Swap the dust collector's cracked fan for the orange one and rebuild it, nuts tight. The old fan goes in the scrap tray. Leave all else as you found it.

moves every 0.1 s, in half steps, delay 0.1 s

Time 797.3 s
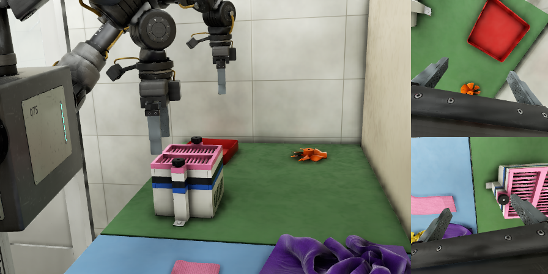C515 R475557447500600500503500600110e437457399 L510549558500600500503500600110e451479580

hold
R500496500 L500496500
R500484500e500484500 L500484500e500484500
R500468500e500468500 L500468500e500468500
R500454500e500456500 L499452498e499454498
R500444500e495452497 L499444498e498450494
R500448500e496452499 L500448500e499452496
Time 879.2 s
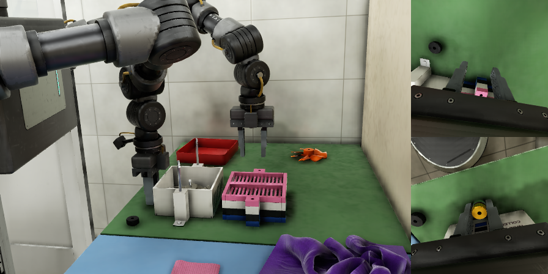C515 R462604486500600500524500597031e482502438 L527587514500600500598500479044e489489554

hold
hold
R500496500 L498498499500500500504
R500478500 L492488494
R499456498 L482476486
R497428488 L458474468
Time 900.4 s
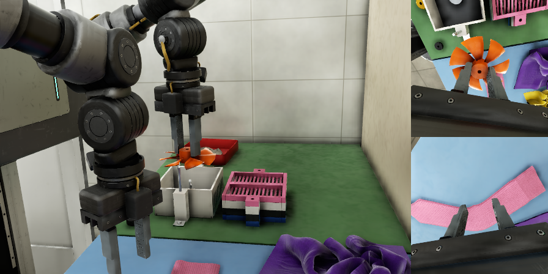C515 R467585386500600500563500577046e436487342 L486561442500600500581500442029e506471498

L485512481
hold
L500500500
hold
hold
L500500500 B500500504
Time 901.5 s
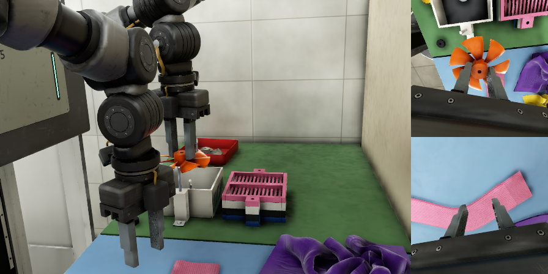C515 R475585396500600500555500584046e452487350 L486563449500600500587500451029e501473508

B499500568
B500500567
L500500500 B500500561
B500500552
B499500539
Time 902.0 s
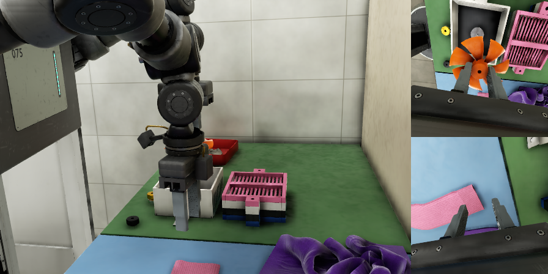C515 R489585420500600500534500594046e474487368 L487563474500600500596500472029e490473532

B500500523
R497498497 L499498496
R498500494 L500500494
L501500496
hold
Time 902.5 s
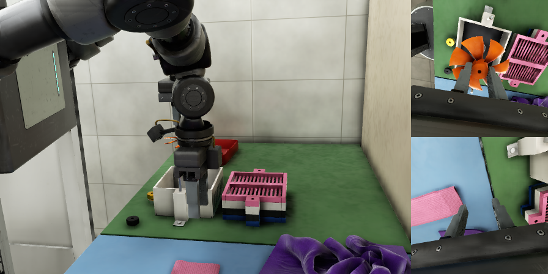C515 R492585429500600500527500596046e482487375 L486563482500600500598500480029e484473541

hold
hold
hold
L499504498500496500500
L499512498500490500500
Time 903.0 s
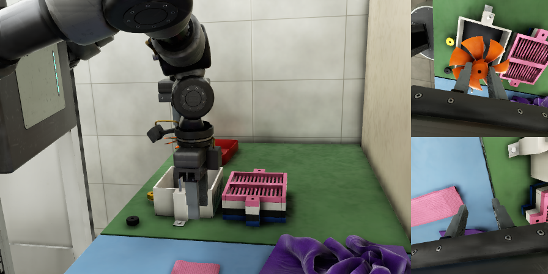C515 R492585428500600500527500596046e482487375 L486563482500600500598500479029e484473540

L500534500500480500500
L502556499500472500500
L500576500500464500500
L500580500500462500500
L500568500500470500500
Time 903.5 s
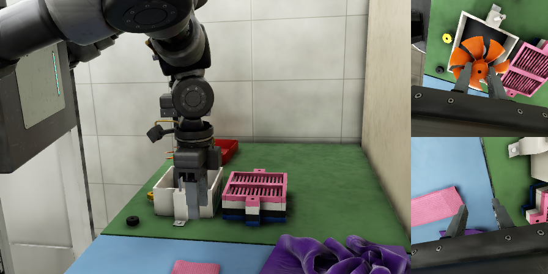C515 R492585428500600500527500596046e482487375 L486573482500600500600500498029e488481539

L500546500500482500500
L500524500499492498500
hold
hold
hold
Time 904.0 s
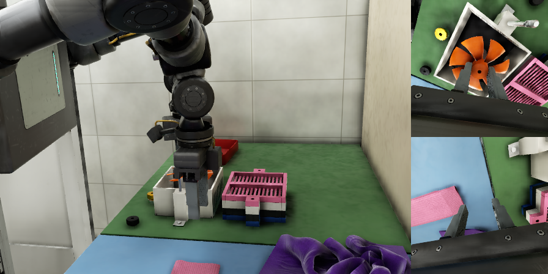C515 R492585428500600500527500596046e482487375 L486584482501600500599499514029e491490537

L498504501
L498510501501494502500
L498510501501470502500e501506498
L500508500500444500500e502506499
L500506500500430500500e502508501
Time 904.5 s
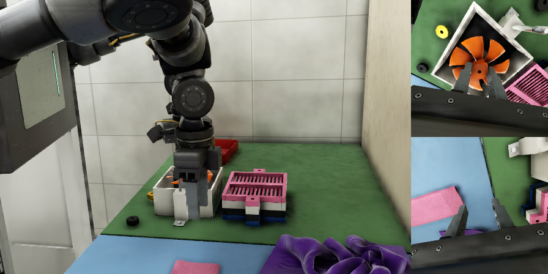C515 R492585428500600500527500596046e482487375 L486586482500600500595500532029e491491537

L498506501500426500500
L500504500500424500500
L500504500500430500500
L500504500500454500500
hold
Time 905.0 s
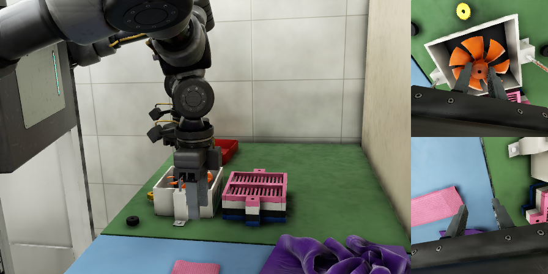C515 R492585428500600500527500596046e482487375 L486587482500600500562500579029e492494538

L500500500500496500500
hold
hold
L500506500500508500500
L500512500500518500500
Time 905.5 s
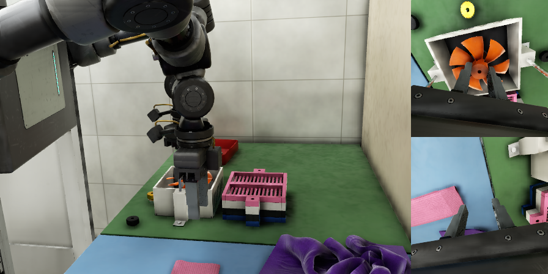C515 R492585428500600500527500596046e482487375 L486587482500600500560500580029e492494538

L500512500500538500500
L500510500500554500500e499494498
L500508500500564500500
L500506500500568500500
L500506500500570500500
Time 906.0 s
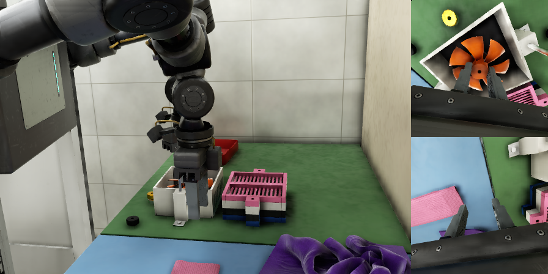C515 R492585428500600500527500596046e482487375 L486590482500600500590500544029e492495537

L500506500500566500500
L500504500500542500500
L500502500
hold
L500500500499500498500
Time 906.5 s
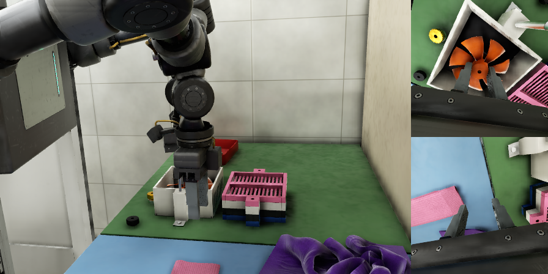C515 R492585428500600500527500596046e482487375 L486591482500600500599500515029e492495536

hold
hold
hold
L500512500
L500522500
L498528501
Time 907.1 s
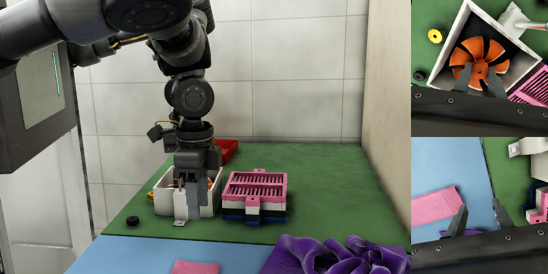C515 R492585428500600500527500596046e482487375 L486592482500600500599500514029e493496536

L500526500
L500516500
hold
hold
L500500500500502500517
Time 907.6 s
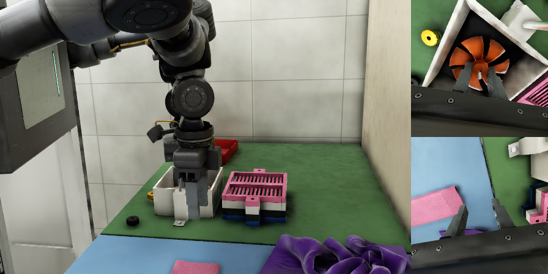C515 R492585428500600500527500596046e482487375 L486597482500600500599500514029e493499535

R498498501 L500498500
R489488505 L500480500e496478501
R473478516 L501458502e493462504
R446476538 L503442503e491454511
R421480561500498500500 L511440509500502500500e488454518
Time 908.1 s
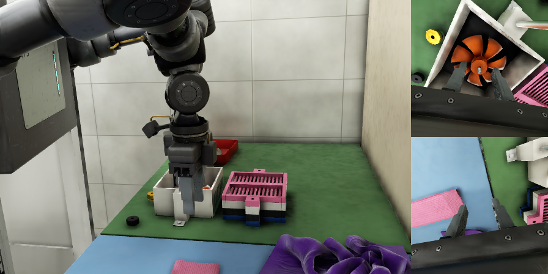C515 R488582430500600500527500596046e481485376 L486591482500600500599500514046e492495536

R413488584 L535452528501508502500e487460537
R415494598500498500500 L559470548501516502500
R424500610 L584486566500520500500
R437504617501498502500 L597494575500522500500
R451510625501498502500 L603500580500522500500
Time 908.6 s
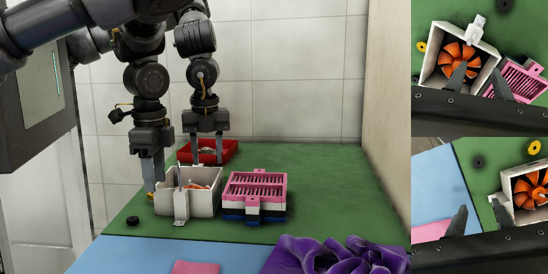C515 R468580453500600500526500597046e484482398 L499582492500600500600500502046e490488545

R464518626500498500500e488514636 L603504580500524500500
R479528622500498500500 L598510577499524498500
R493538612 L590514571499522498500e498506515
R503544578 L568520552501516498500
R505542542502498499500 L544522532501512498500
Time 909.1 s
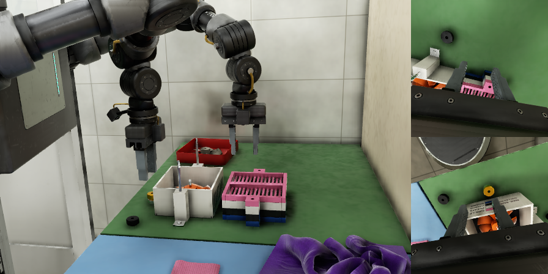C515 R462588485500600499524501597046e481489434 L525585513500600500598500482046e488490555

R506528513 L520516511
R502510501 L507506502
hold
L498500501500500500500
hold
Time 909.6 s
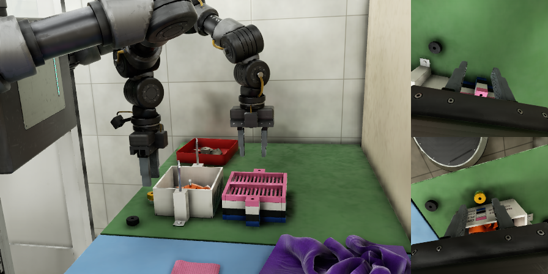C515 R462591486500600500523500597046e481492436 L527587514500600500598500479046e489491555

R500508500
R498522501
R498538501
R500552500
R500552500
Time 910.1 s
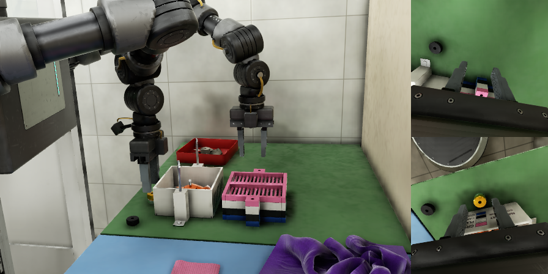C515 R462598486500600500523500597046e481497437 L527587514500600500598500479046e489491555

R500540500
R500524500
R498512501
hold
hold
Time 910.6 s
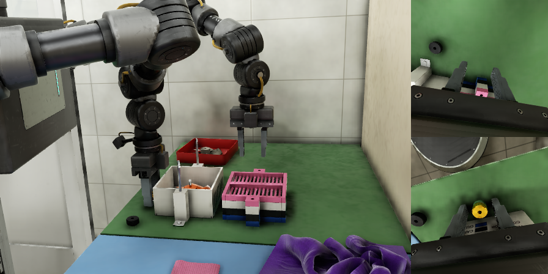C515 R462604487500600500523500597046e482502439 L527587514500600500598500479046e489491555

R500500500500500500460
R500500500500500500460
R500500500500500500460
hold
R500500500500500500470
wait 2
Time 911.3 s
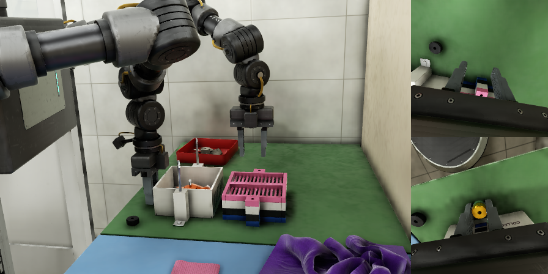C515 R462604487500600500523500597023e482502439 L527587514500600500598500479046e489491555

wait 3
R500480500500512500500
R502458499500528500500
R504426499500552500500
R509406495500570500500
R523396494500582500500
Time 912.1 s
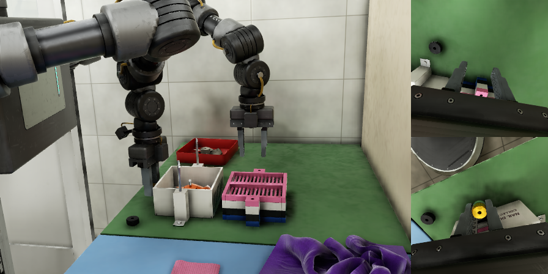C515 R462596487500600500541500591023e482497437 L527587514500600500598500479046e489491555

R537404492500584500500
R557434489500582500500
R571472487500574500500
R581514486500574500500
R583544486500574500500
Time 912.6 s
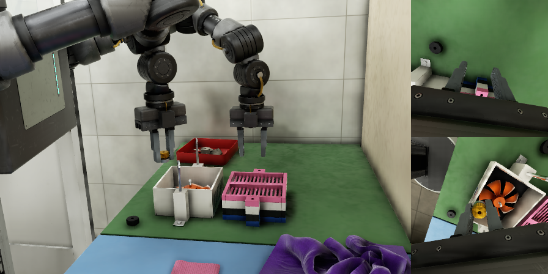C515 R473577484500600500590500544023e482487427 L527587514500600500598500479046e489491555

R559552488500560500500
R533544493500538500500
R512526497499518498500
hold
hold
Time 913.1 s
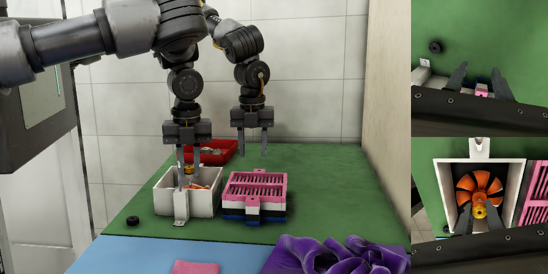C515 R486587482500600500600500501023e485497425 L527587514500600500598500479046e489491555

hold
hold
R501504502
R499508502501494502500
R499510502501470502500
R500508500500444500500
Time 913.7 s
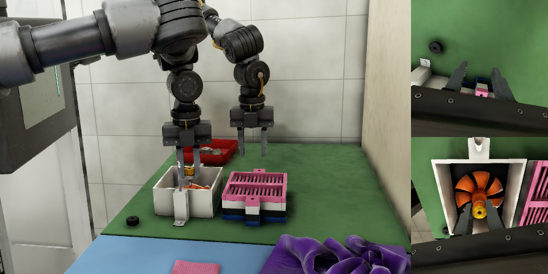C515 R486588482500600500600500504023e485497425 L527587514500600500598500479046e489491555

R500506500499428498500
R500504500502426499500
R500504500500426500500
R500504500500430500500e494480508
R498502501500454500500
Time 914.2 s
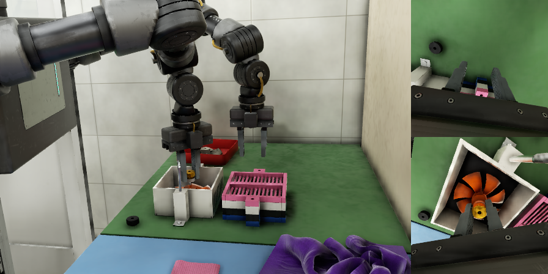C515 R486590482500600500583500556023e485495426 L527587514500600500598500479046e489491555

hold
R500500500
R500500500500500500500
hold
R499502498500482500500
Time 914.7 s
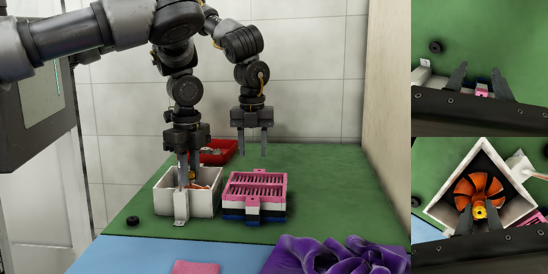C515 R486590482500600500570500572023e484493427 L527587514500600500598500479046e489491555

R499504498500450500500
R500504500500426500500
R500506500500416500500
R500506500500416500500
R499506498500418500500
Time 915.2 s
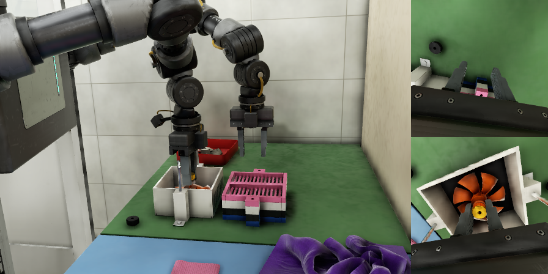C515 R486591482500600500526500597023e483491429 L527587514500600500598500479046e489491555

R499506498500438500500
R500508500500466500500
R500506500500516500500
R501504502500574500500
R500502500500612500500
